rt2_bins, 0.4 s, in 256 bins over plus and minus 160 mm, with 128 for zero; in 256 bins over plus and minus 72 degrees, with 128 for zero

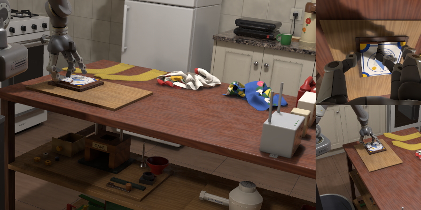R 522 -69 54, 11 -5 -99, 94 -33 12, 41, tips 0 -33 176, 30 99 175, 0 31 178, -30 99 175. Camera -1313 -793 560, 94 16 -30, 20 -98 8

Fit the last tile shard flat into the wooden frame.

0 129 126 133 128 128 128 135 128 114 128 128 140 120 128 143 128 128 141 119
